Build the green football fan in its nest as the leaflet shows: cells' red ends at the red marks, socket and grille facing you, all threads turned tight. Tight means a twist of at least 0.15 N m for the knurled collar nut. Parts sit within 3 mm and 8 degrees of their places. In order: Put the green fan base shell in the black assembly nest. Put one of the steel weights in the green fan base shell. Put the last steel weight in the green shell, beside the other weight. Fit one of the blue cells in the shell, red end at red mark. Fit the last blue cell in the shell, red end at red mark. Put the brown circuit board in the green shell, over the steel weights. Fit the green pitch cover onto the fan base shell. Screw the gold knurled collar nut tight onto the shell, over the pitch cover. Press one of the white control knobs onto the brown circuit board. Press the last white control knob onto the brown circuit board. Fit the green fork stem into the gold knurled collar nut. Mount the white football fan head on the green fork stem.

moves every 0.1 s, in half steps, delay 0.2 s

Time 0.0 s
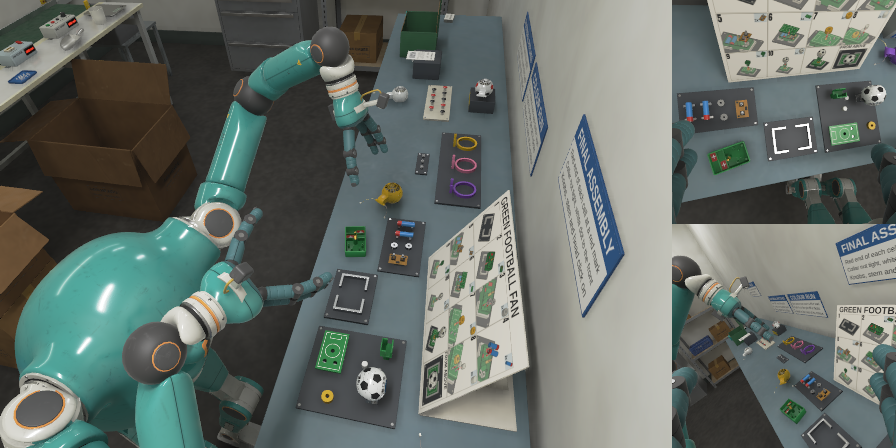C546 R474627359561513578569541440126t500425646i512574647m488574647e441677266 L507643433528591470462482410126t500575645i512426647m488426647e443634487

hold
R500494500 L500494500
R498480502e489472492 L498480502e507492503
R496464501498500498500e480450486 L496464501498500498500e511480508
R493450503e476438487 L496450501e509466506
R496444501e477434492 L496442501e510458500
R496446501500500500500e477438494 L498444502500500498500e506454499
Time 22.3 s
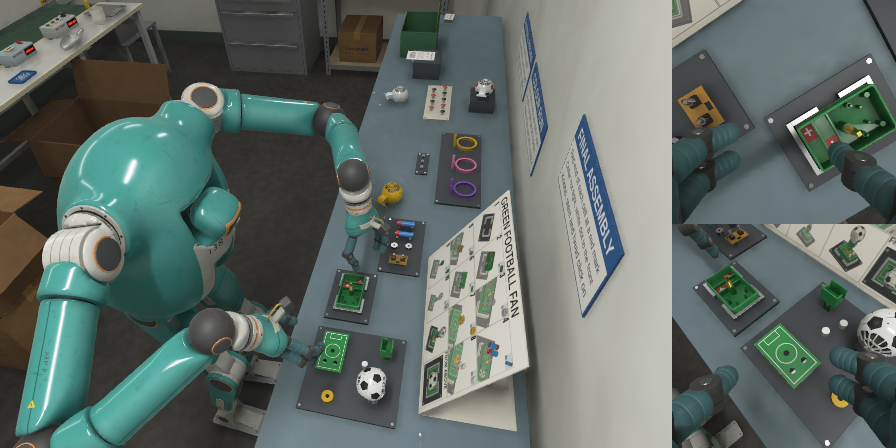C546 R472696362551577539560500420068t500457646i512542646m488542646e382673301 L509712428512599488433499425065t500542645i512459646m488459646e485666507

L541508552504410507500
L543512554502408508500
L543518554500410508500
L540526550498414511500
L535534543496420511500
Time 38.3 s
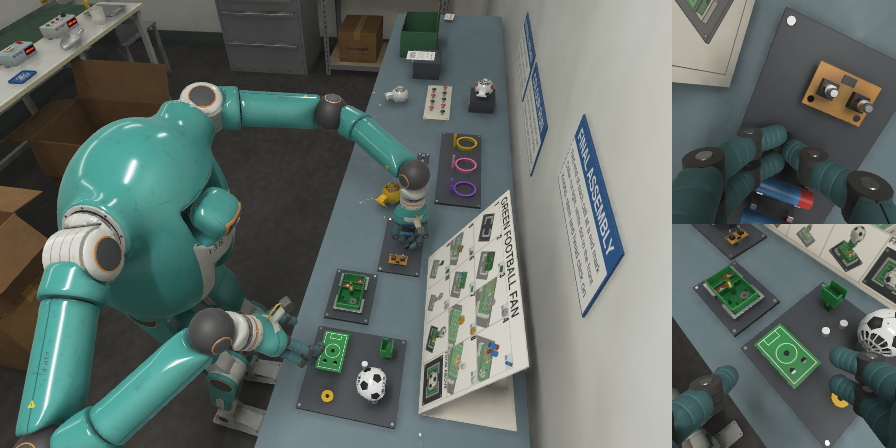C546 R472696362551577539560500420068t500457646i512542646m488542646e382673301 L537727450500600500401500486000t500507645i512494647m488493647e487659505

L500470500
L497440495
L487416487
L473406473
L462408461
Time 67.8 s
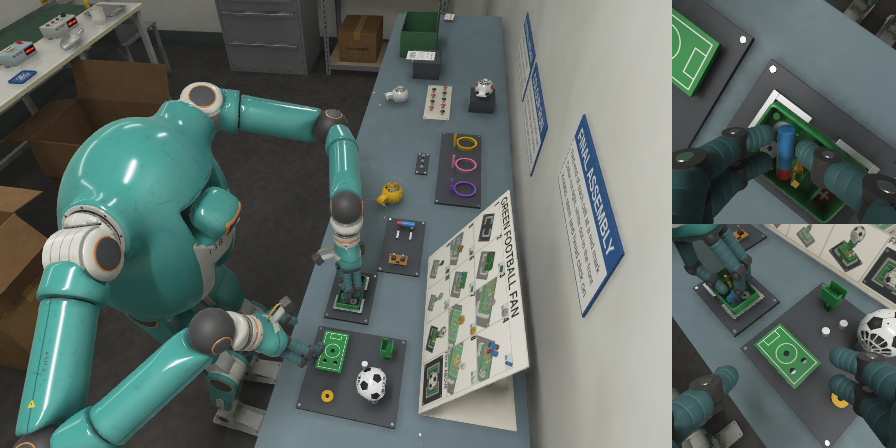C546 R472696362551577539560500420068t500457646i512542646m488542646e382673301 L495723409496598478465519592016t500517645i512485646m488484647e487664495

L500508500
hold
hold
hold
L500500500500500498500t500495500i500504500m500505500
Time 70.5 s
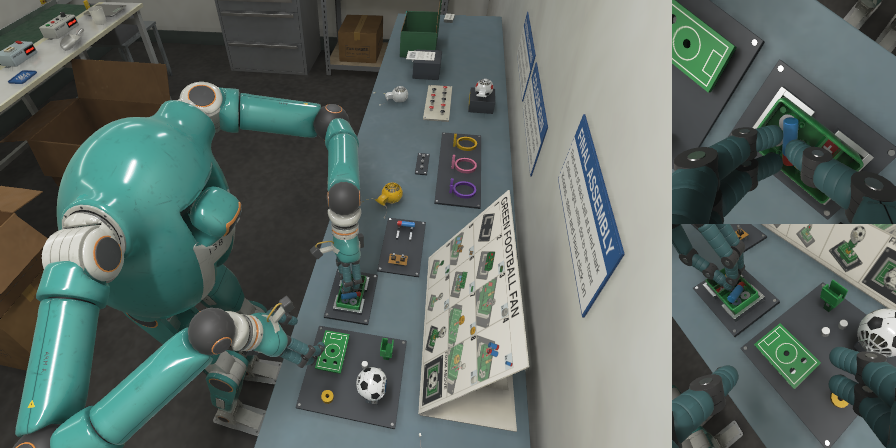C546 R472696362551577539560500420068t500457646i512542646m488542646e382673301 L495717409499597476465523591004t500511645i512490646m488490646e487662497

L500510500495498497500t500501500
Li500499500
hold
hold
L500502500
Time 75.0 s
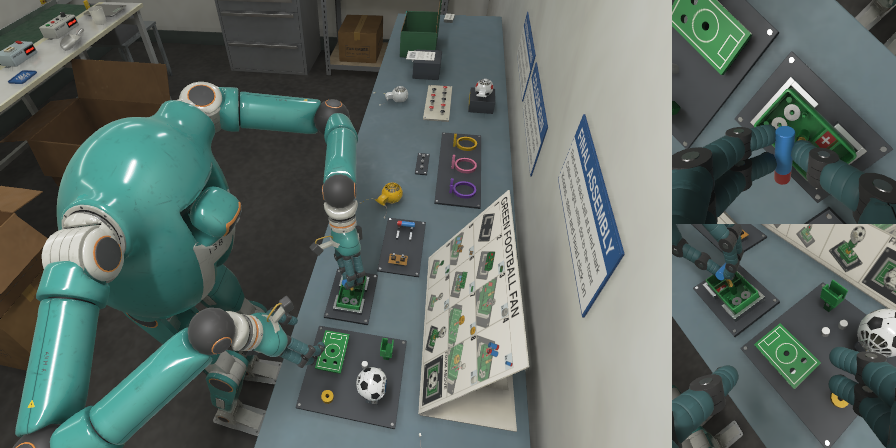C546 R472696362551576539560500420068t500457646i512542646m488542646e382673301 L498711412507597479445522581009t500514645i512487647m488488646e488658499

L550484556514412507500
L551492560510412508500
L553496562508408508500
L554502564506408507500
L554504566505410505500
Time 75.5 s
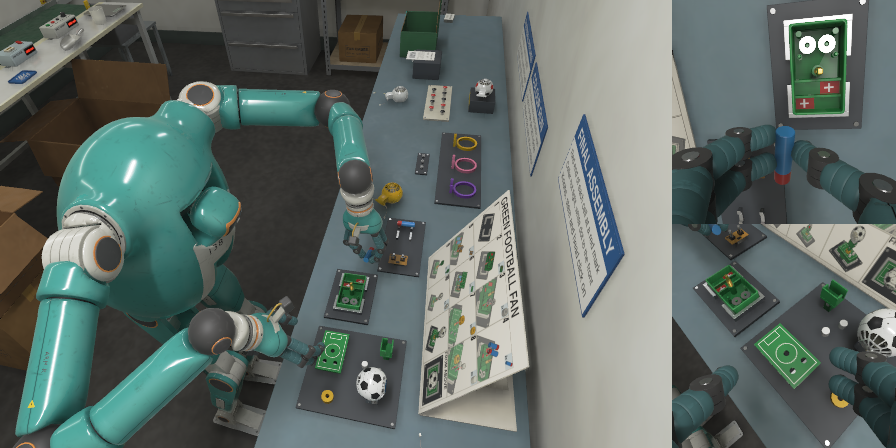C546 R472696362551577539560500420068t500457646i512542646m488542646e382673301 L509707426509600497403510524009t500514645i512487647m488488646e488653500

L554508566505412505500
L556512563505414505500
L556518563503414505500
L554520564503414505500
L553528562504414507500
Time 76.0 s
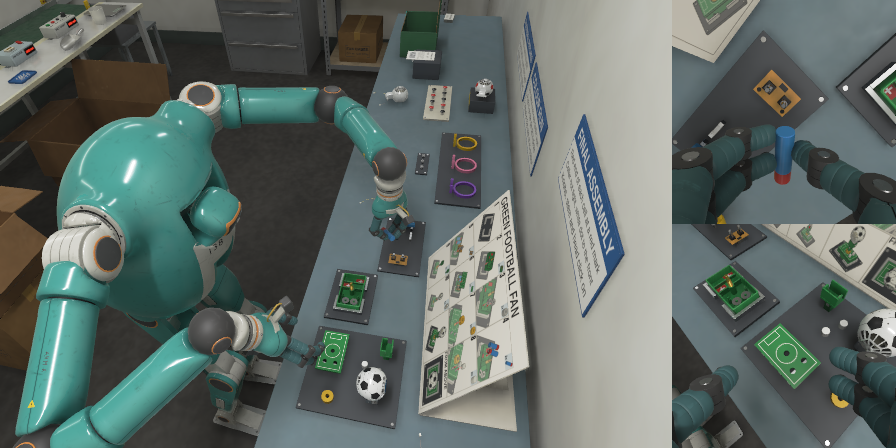C546 R472696362551577539560500420068t500457646i512542646m488542646e382673301 L524709444502600507417505444009t500514645i512487647m488488646e488653505

L550534558502418510500
L539540546500436508500
L528540533499456506500
L514534517500478502500
L506524507
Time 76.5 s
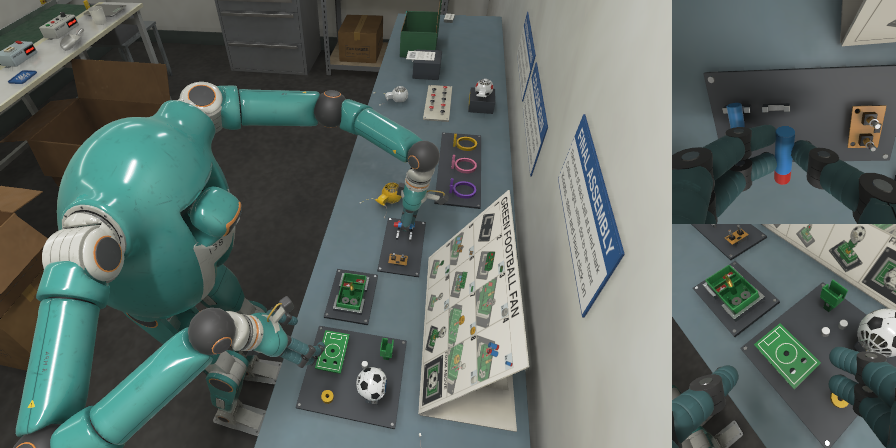C546 R472696362551577539560500420068t500457646i512542646m488542646e382673301 L536718459489599505473502404009t500514645i512487647m488488646e487657506

hold
L500504500
hold
hold
L500502500
L502506498i500506498
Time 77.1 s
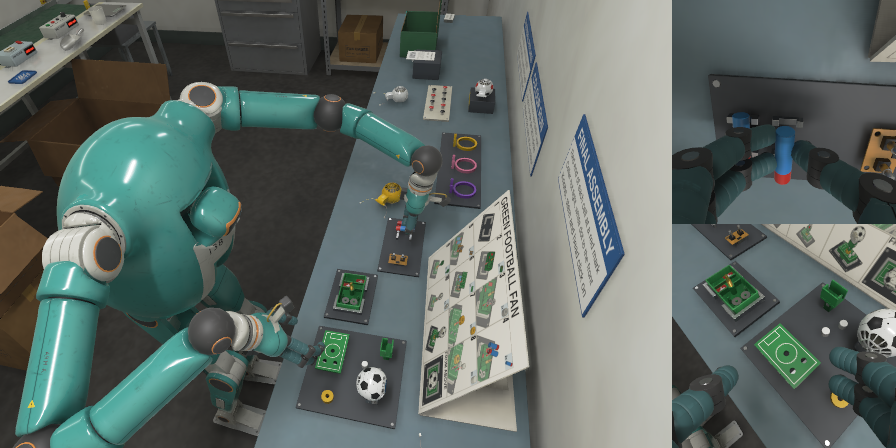C546 R472696362551577539560500420068t500457646i512542646m488542646e382673301 L537722460488599505479502402009t500514645i512487647m488488646e487659505

L502510498
L502512498
L500512500
L500512500498500500500
L500510500
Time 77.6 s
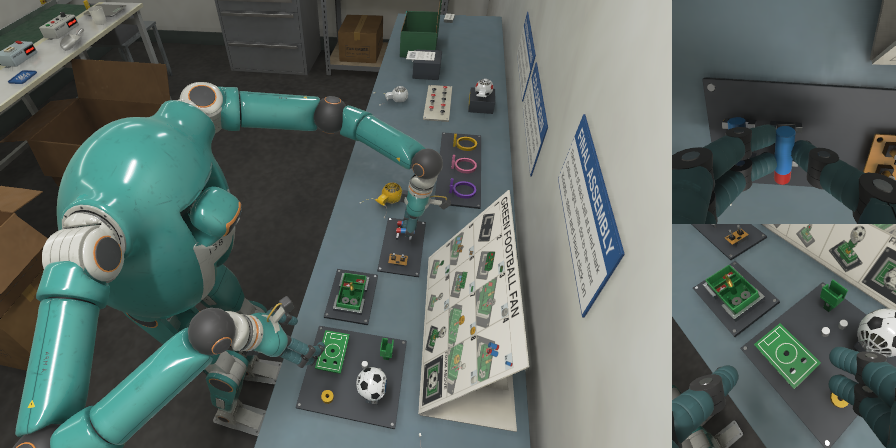C546 R472696362551577539560500420068t500457646i512542646m488542646e382673301 L537724460488599505479502402009t500514645i512487647m488488646e487660504

L500510500
L500508500
L500500500t500494498i500506497
Lm500505498
hold
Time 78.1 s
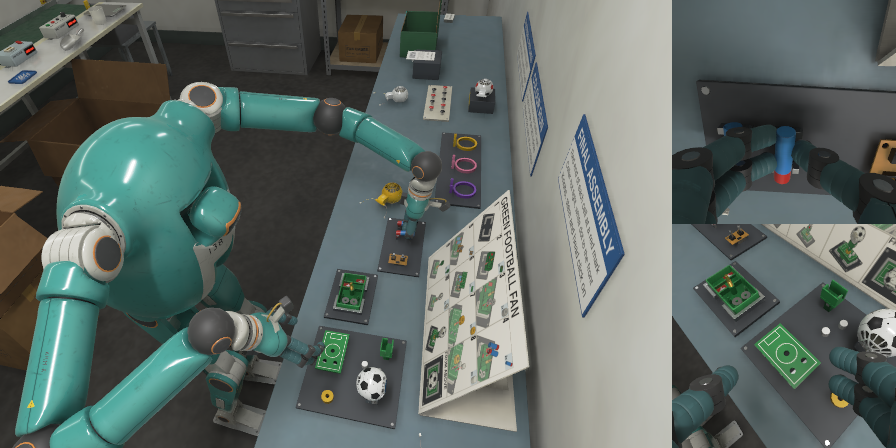C546 R472696362552576539560500420068t500457646i512542646m488542646e382673301 L537726460488599504479501402009t500514645i512488646m488488646e487661504

Lt500493498
hold
hold
Lt500494498i500505498m500504499
Lt500498499i500502499m500502499
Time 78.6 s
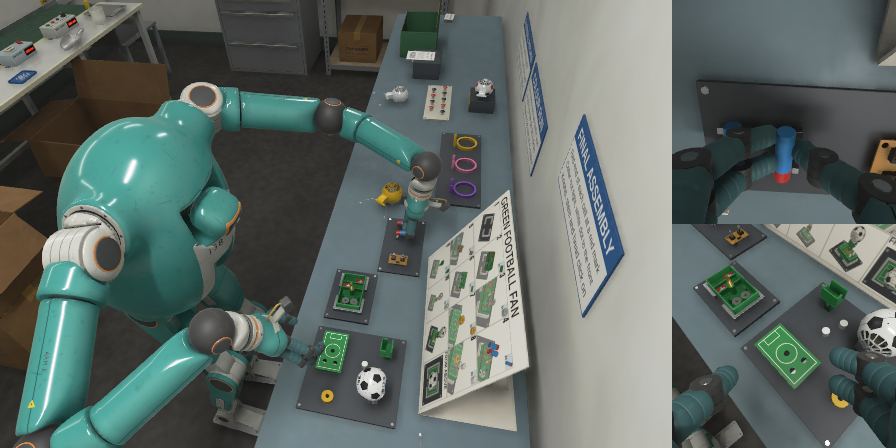C546 R472696362551577539560500420068t500457646i512542646m488542646e382673301 L537726460488599504479501402009t500514645i512488646m488488646e487661504

Lt500501500i500499500m500499500
Lt500502500i500498500m500498500
Lt500503500i500497500m500497500
Lt500504500i500496500m500496500
Lm500496500
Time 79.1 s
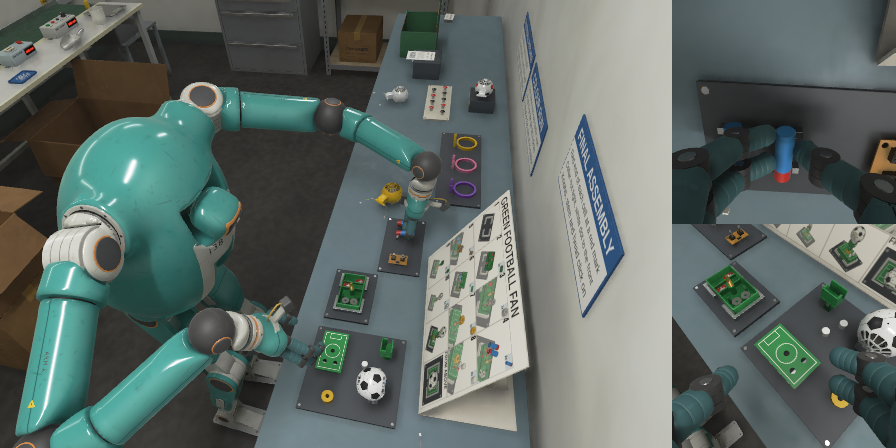C546 R472696362551577539560500420068t500457646i512542646m488542646e382673301 L537726460488599504479501402012t500516645i512486646m488486646e487661504

hold
Li500498500m500498500
L500488500t500501500m500498500
L500474500
L498472500500484492500
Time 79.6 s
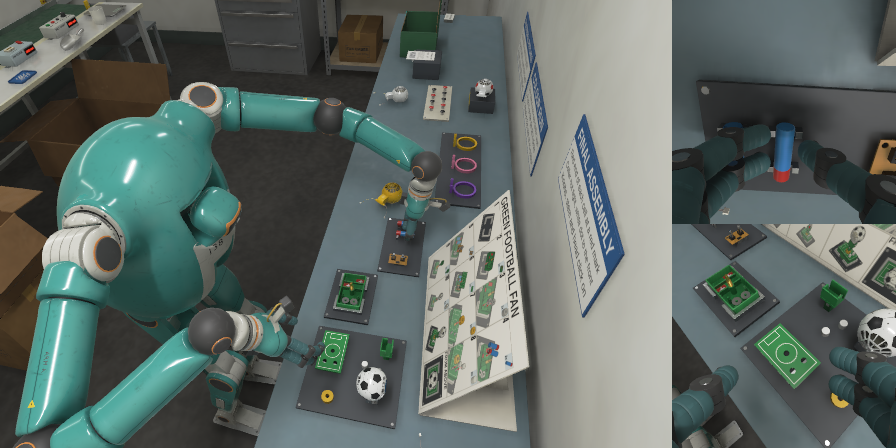C546 R472696362551577539560500420068t500457646i512542646m488542646e382673301 L537726460488599504479501402020t500519645i512482646m488482646e487661504

L496480501501464479500
L494488501503446470500
L494490499505434466500
L492494500511426467500
L493496497515424468500
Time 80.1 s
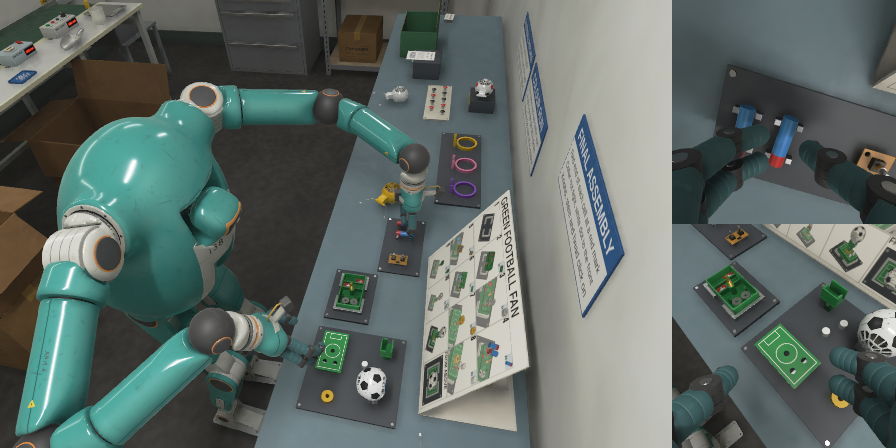C546 R472696362551576539560500420068t500457646i512542646m488542646e382673301 L537720460503600505509505401022t500520645i512481646m488481646e486659512

L495496497522426470500
L495498497526428471500
L497500497533428474500
L499502496538432477500e509498397
L499502496535446484500e504486403
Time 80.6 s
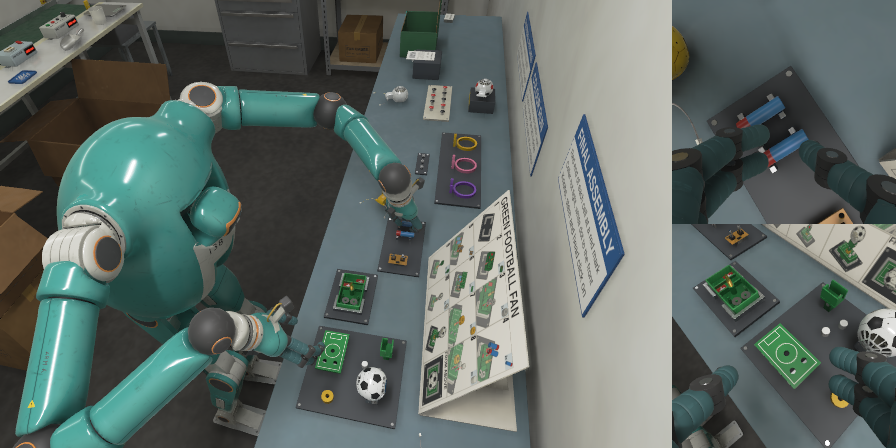C546 R472696362551577539560500420068t500457646i512542646m488542646e382673301 L536719461520592534572510431022t500520645i512481646m488481646e487659507

L500500498526462490500
L500500500515480494500e498492455
hold
hold
hold
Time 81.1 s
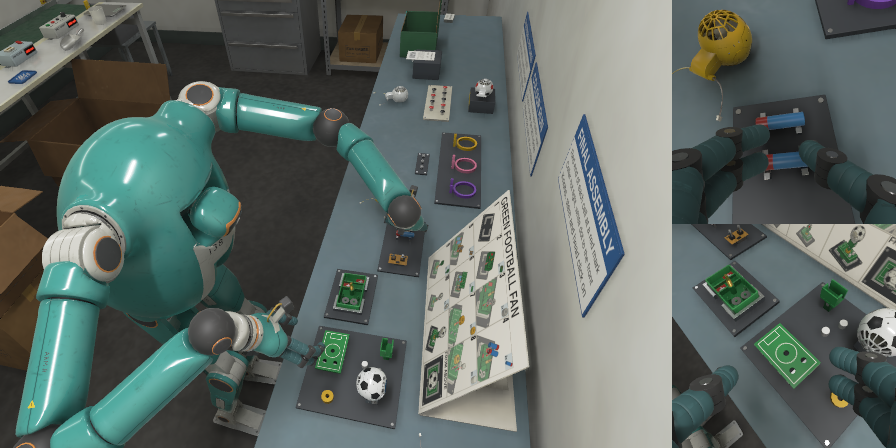C546 R472696362551577539560500420068t500457646i512542646m488542646e382673301 L535719461512578561593513465022t500520645i512481646m488481646e488658486

L500508500t500507500i500493500m500493500
L500516500t500516500i500484500m500484500e499500496
L500524500t500517500i500483500m500483500e499500494
L502524500500502500500e499502494
L500522498i500494500m500494500
L500514498498502500500
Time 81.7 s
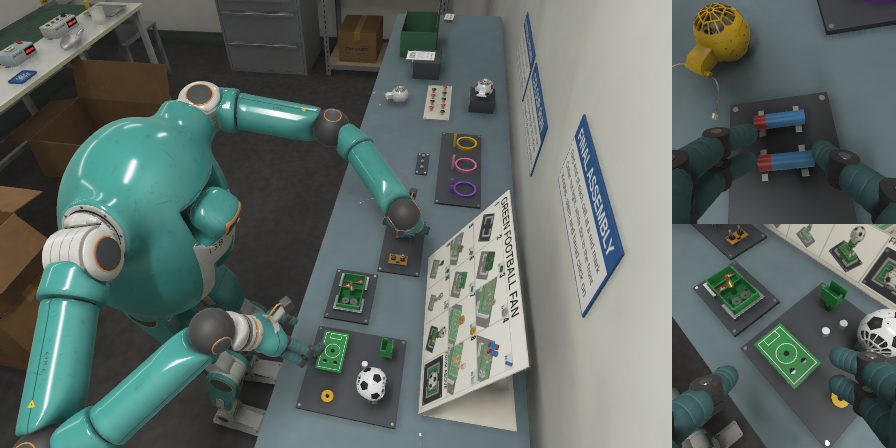C546 R472696362551577539560500420068t500457646i512542646m488542646e382673301 L535722461512579561593513465046t500532646i512469646m488469646e488657485

L500512500
L500510502
L500506500
hold
hold
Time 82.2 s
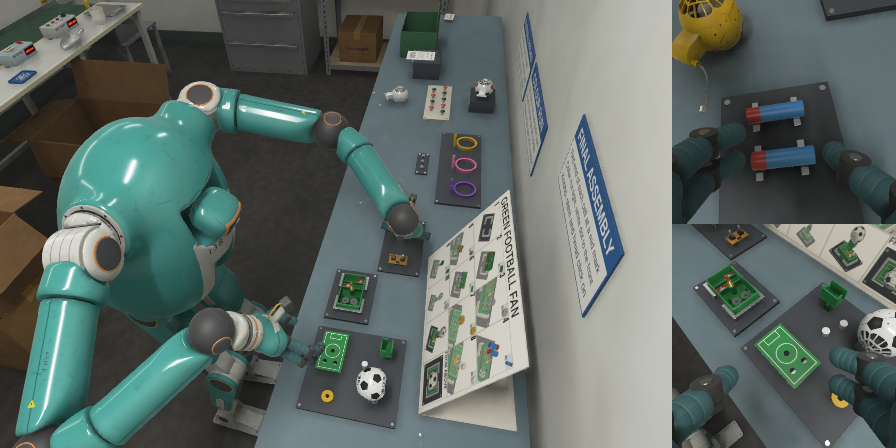C546 R472696362551577539560500420068t500457646i512542646m488542646e382673301 L535726461513579560592513464057t500538645i512464646m488464646e487659484

hold
Lt500495500i500505500m500505500
hold
Lt500495500m500505500
Lt500495500i500505500m500505500
Lt500495500i500505500m500505500
Lt500499500i500501500m500501500
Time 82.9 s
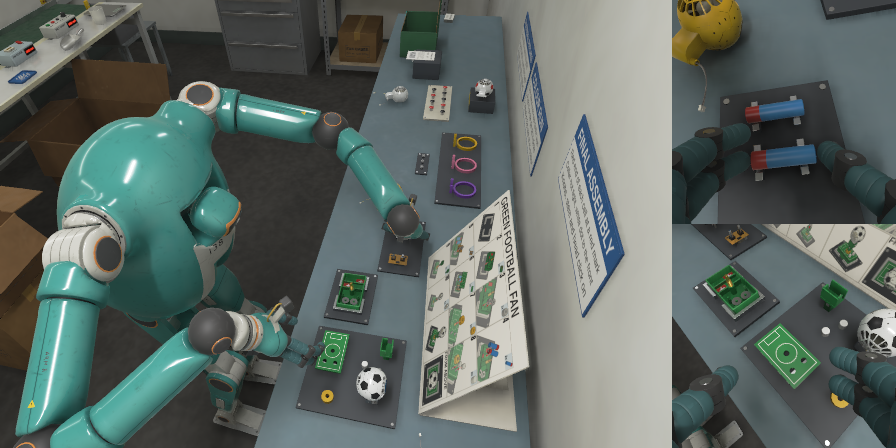C546 R472696362551577539560500420068t500457646i512542646m488542646e382673301 L535727460513579560592513464049t500534646i512468646m488467646e487659484

Lt500496499i500502500m500503500
Lt500491498i500504499m500507499
Lt500489497i500506498m500509498
Li500505499
L500492500t500490497i500505499m500512497
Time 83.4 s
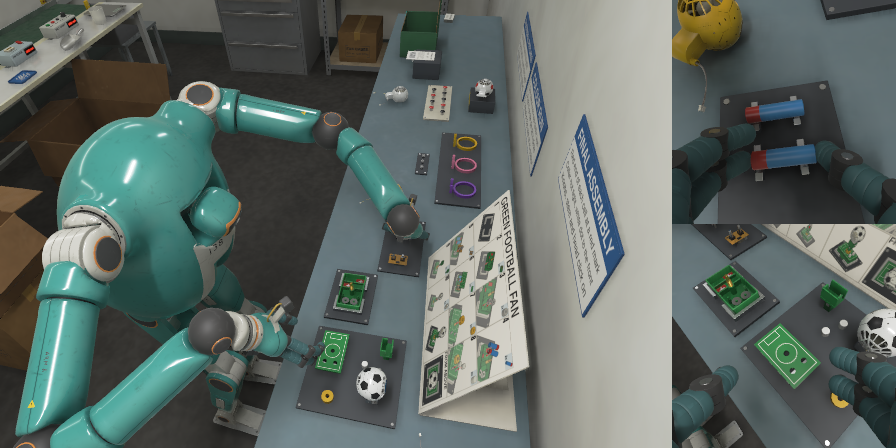C546 R472696362551577539560500420068t500457646i512542646m488542646e382673301 L535727460513579560592513464043t500531645i512472646m488468647e487659484

L498476498t500491498
L486464483i500503500m500514498
L463464455m500514497e501466477
L444472433500498500500e498454455
L435480423e494452440
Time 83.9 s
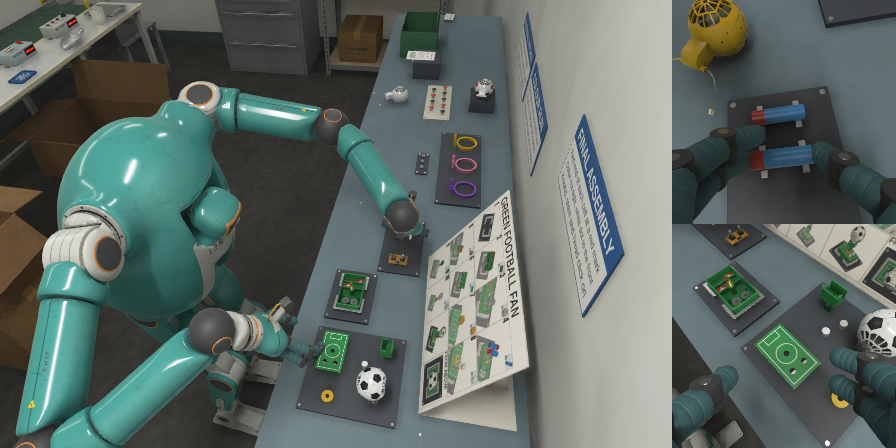C546 R472696362551577539560500420068t500457646i512542646m488542646e382673301 L534722459513579560592513464038t500528645i512478645m488468647e488657485

L430490420500496500500e488458431
L431492422e481464428
L430494420500498502500e477478427
L433500421e473488426
L435504425m500513497e470498431
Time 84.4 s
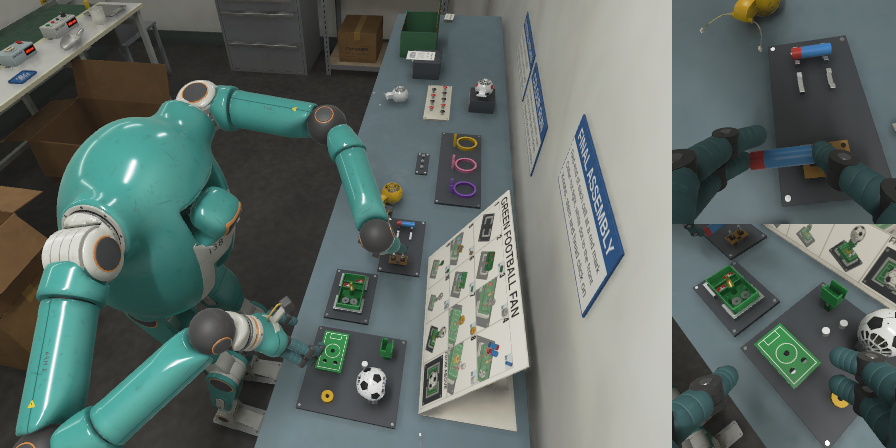C546 R472696362551577539560500420068t500457646i512542646m488542646e382673301 L517717439512579560593512465038t500528645i512479645m488468647e485645469

L443504429t500492499
L454510445
L470514468i500499500
L486510485t500492498m500511498
Lt500493498i500498500m500510498
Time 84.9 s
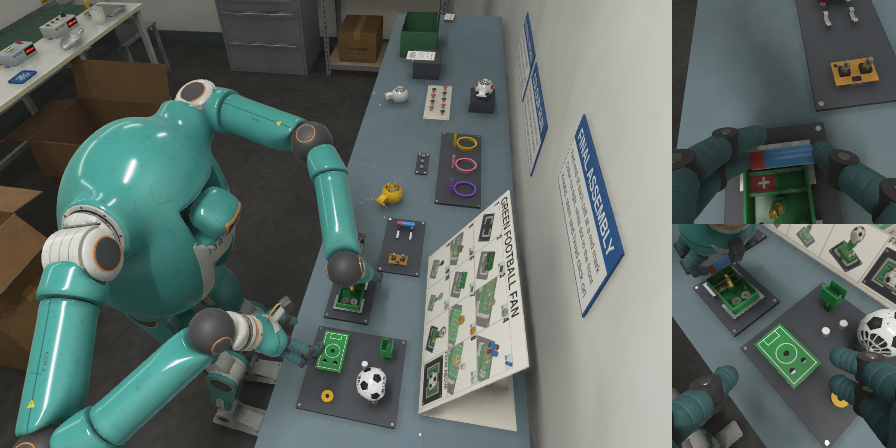C546 R472696362551577539560500420068t500457646i512542646m488542646e382673301 L501718419511579560593513466038t500529645i512479645m488468647e477645451

Lt500494499
L500500500t500495499m500509498
Lt500494499m500512498
L502500498501500506500t500493498
L503500495504500516500t500492498i500501500m500513497
L501502494506500517500
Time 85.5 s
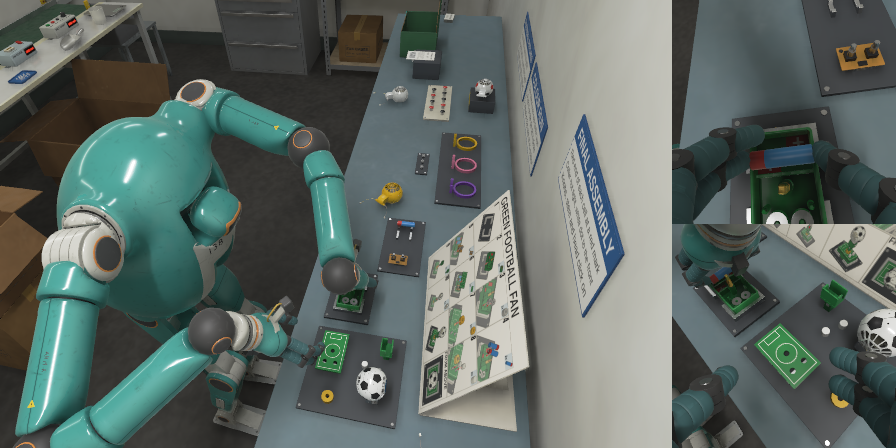C546 R472696362551577539560500420068t500457646i512542646m488542646e382673301 L499719417511579560593513466039t500529646i512478645m488468647e476647450

L500506498504500509500
L500506500
L500506500m500511498
L500508500
L500510500
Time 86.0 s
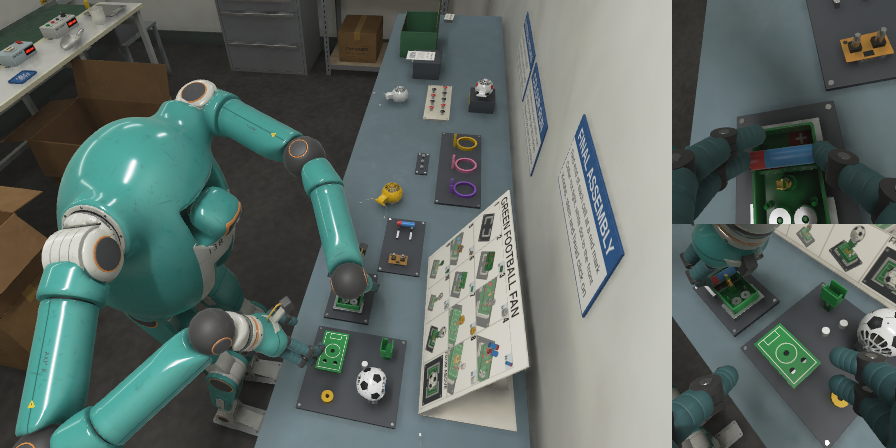C546 R472696362551577539560500420068t500457646i512542646m488542646e382673301 L499720416503578562591523466038t500529645i512478645m488468647e473650446

L500508500t500494499i500499501m500510498
L500508500
L500500500
hold
hold
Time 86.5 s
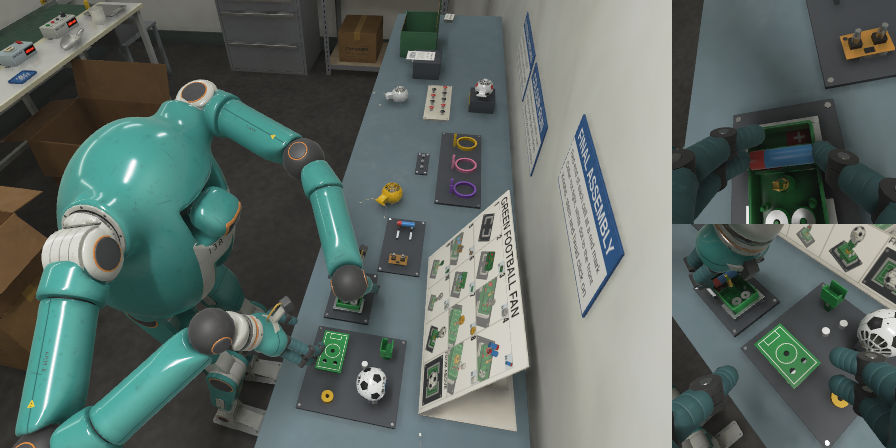C546 R472696362551576539560500420068t500457646i512542646m488542646e382673301 L499722416504578562591523466039t500529645i512478646m488468647e473651446

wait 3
Lt500495499i500499500m500509498
L500498500t500498500i500497500m500507499
L500496500
L498496500
L498498500500498502500t500496499m500508498
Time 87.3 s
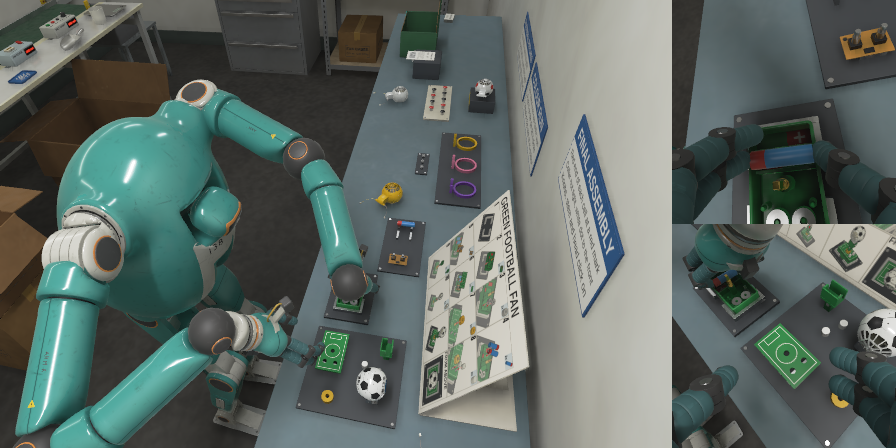C546 R472696362551577539560500420068t500457646i512542646m488542646e382673301 L499721416503578562591523466040t500530646i512476646m488468647e473651446

L498500500t500494499i500501500
L498504500t500493498i500502500m500509498
L498506500t500491498i500503499m500510498
L500508500t500491498i500503499m500511498
L500508500t500491498i500503499m500512498
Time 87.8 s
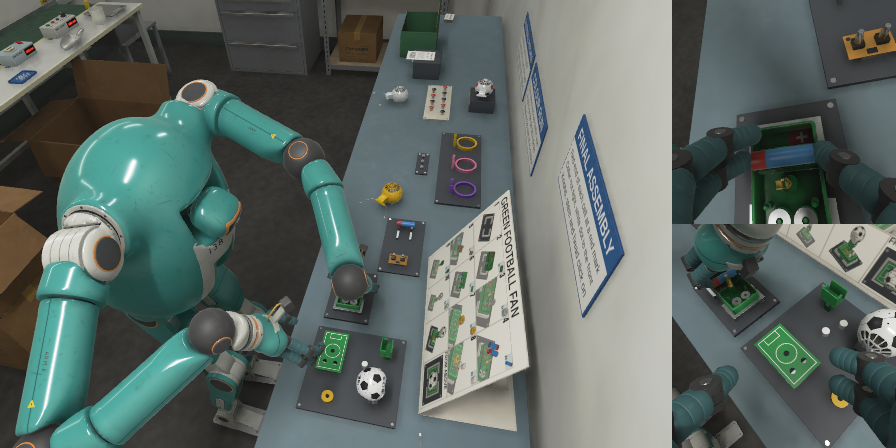C546 R472696362551576539560500420068t500457646i512542646m488542646e382673301 L499721416502578563591524467040t500530646i512476646m488469647e473651446

L500500500
L498498500
hold
hold
hold
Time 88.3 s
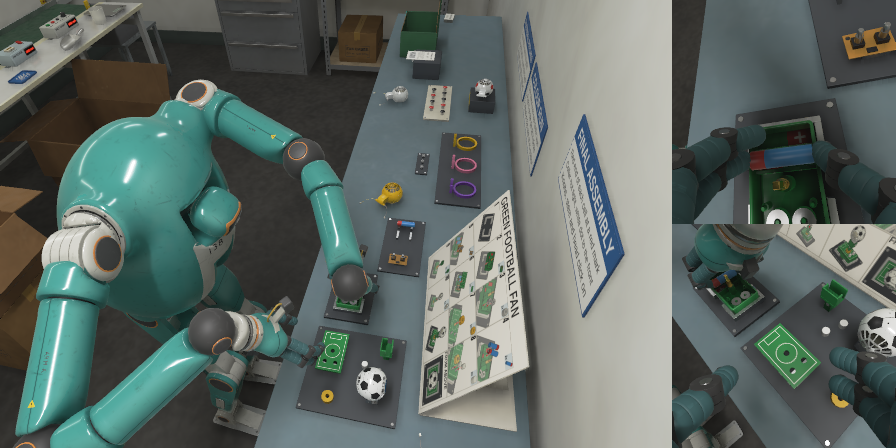C546 R472696362551577539560500420068t500457646i512542646m488542646e382673301 L499722416502578563591523467038t500529645i512479645m488468647e473651446

hold
Lt500494499i500498501m500510498
L500498500t500495499m500509498
L500496500
L498496502t500495499
L498500502498500502500i500499500
L500504500
L500506500
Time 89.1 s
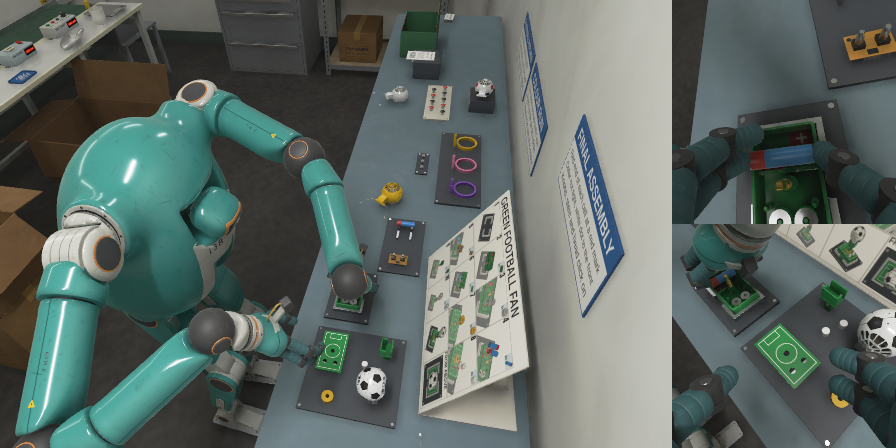C546 R472696362551576539560500420068t500457646i512542646m488542646e382673301 L498721417502578562591524467039t500529646i512477646m488468647e473651446

L500508500
L500500500t500494499i500501500m500511498
hold
hold
hold
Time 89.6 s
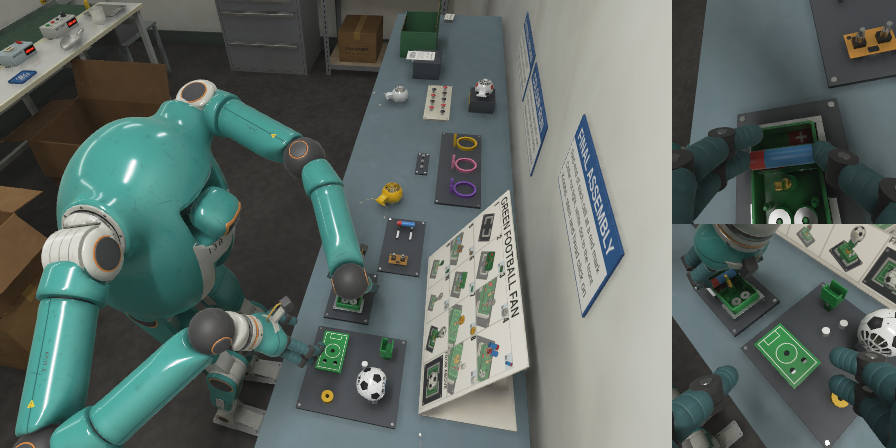C546 R472696362551577539560500420068t500457646i512542646m488542646e382673301 L499721417502578562591524467039t500529646i512477646m488468647e473651446

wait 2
Lt500496499i500498500m500508498
L500500500t500497499i500497500m500506499
L500498500
Lt500496499i500499500m500509498
L500500500502500500500t500493499i500502500m500511498
L500502500t500491498i500504499m500512497
L498506500t500489498i500505499
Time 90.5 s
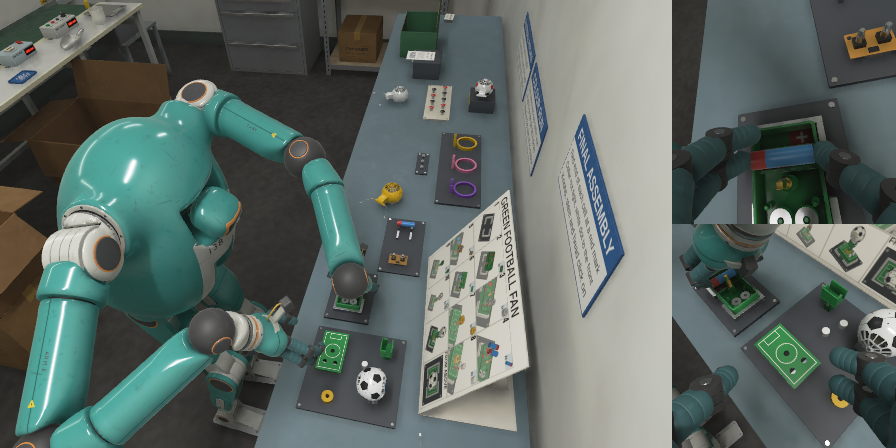C546 R472696362551577539560500420068t500457646i512542646m488542646e382673301 L499721417502578562591524467041t500530646i512475646m488469647e474651446

L498506500t500489497m500513497
L500508500t500490498m500512498
L500500500t500492498i500499500m500511498
L498498500i500499500
hold
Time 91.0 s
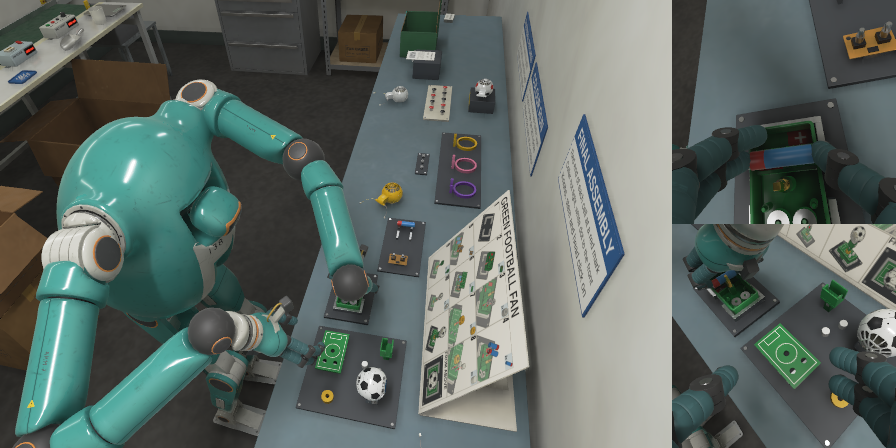C546 R472696362551577539560500420068t500457646i512542646m488542646e382673301 L499722417502578563591524467037t500528645i512480645m488468647e473651446

hold
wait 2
L498502500500500498500t500494499i500499500m500511498
L498502500498500492500
L496502501497500486500m500510498
L497502503496500484500t500494499m500512498
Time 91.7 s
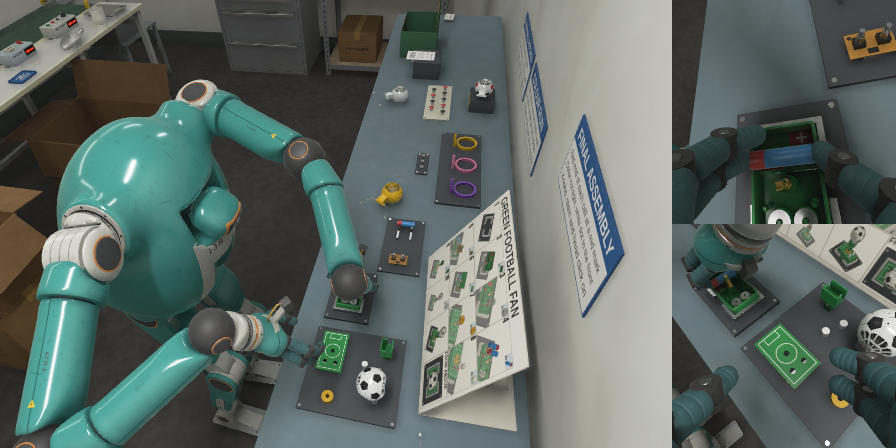C546 R472696362551577539560500420068t500457646i512542646m488542646e382673301 L498721417503578562592523467038t500529645i512478645m488468647e473651446

L498504502497500488500
L500504500
Lm500510498
L500500500
hold
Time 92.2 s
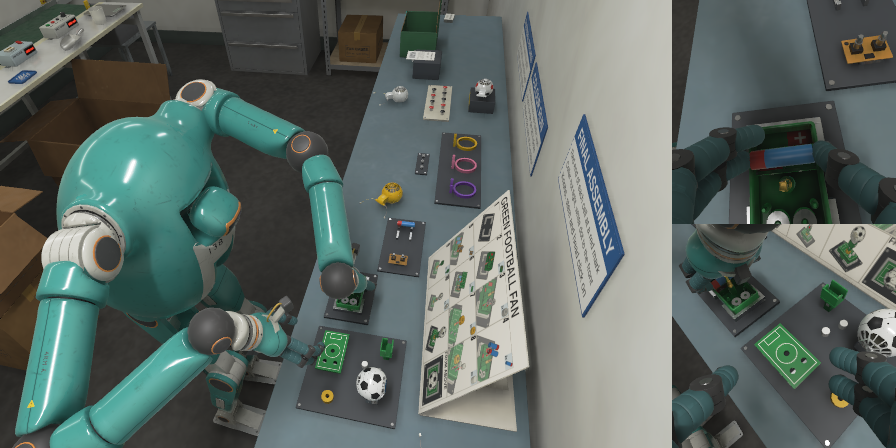C546 R472696362551576539560500420068t500457646i512542646m488542646e382673301 L498722417511579561593513467039t500529646i512478645m488468647e475648448

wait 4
Lt500497499m500505499
Lt500501500m500501500
Lt500502500i500498500m500499500
Lt500503500i500497500m500497500
Lt500504500i500495500m500496500
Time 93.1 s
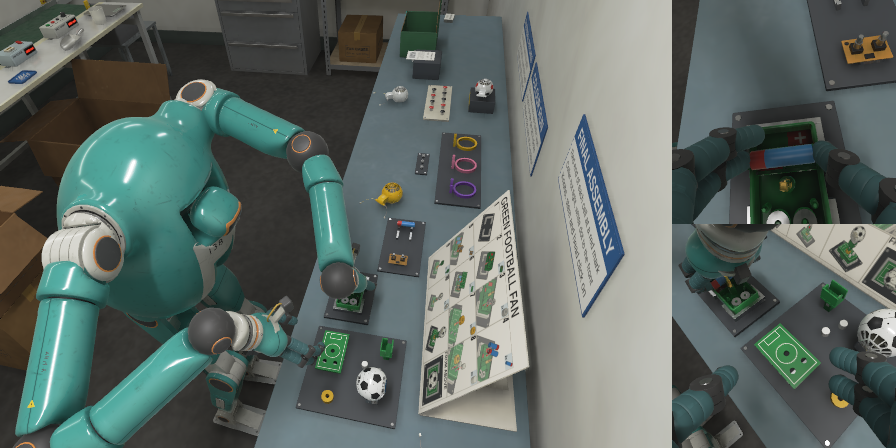C546 R472696362551576539560500420068t500457646i512542646m488542646e382673301 L498722417510579561593513467040t500530646i512478645m488468647e475648448

Lt500506500i500491501m500494500
Li500491501m500497500
Lt500503500i500493501m500501500
Li500496501
hold
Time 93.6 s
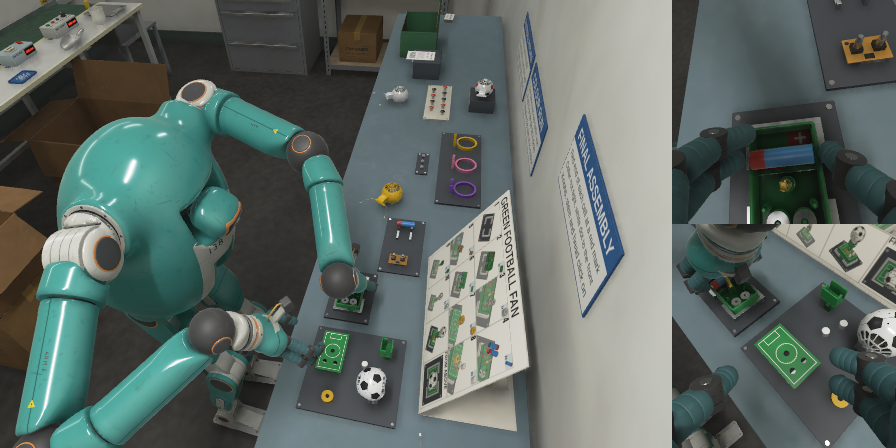C546 R472696362551577539560500420068t500457646i512542646m488542646e382673301 L498722417510579561593513467052t500536646i512470646m488462647e475648448

L500490500498500498500
L498474500494500499500i500499500
L493464506482500504500
L484466512463500509500
L477468516449500510500
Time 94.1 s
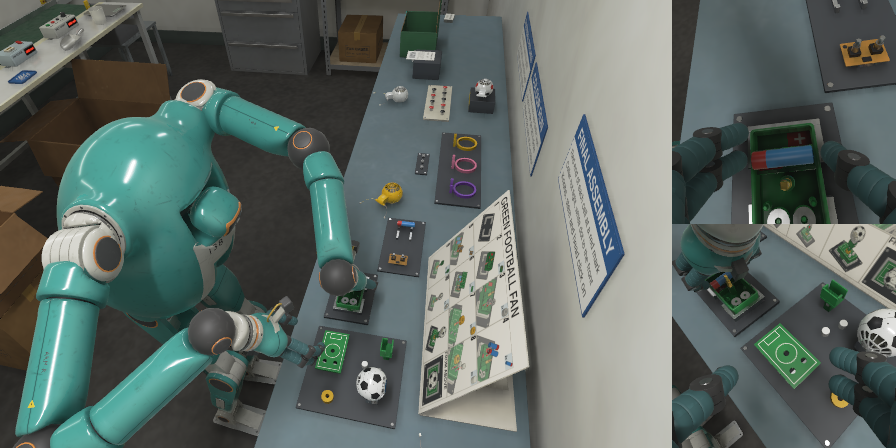C546 R472696362551576539560500420068t500457646i512542646m488542646e382673301 L498719417511580559593512466054t500536646i512466647m488465647e476646450

L470486519437500512500
L462508521429500514500
L469522515443500513500
L481528508469500507500
L492524502488500503500
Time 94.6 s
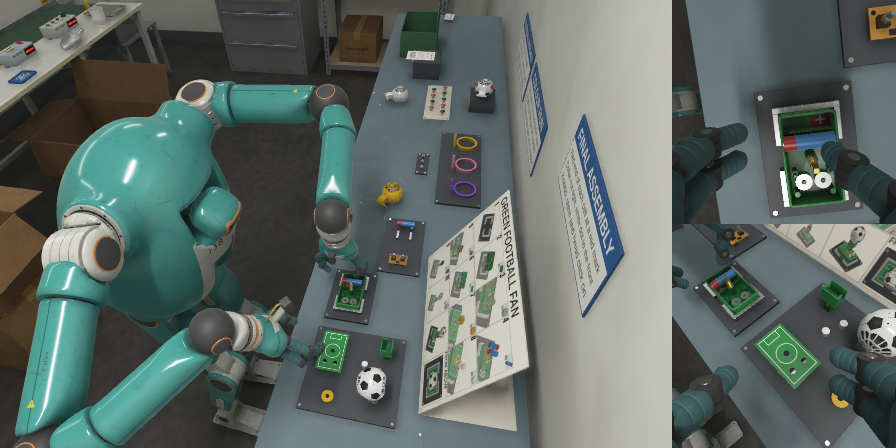C546 R472696362551576539560500420068t500457646i512542646m488542646e382673301 L491715420504599514593502462054t500536646i512465647m488465647e488638484

hold
hold
hold
L502504501500500502500
L502508502
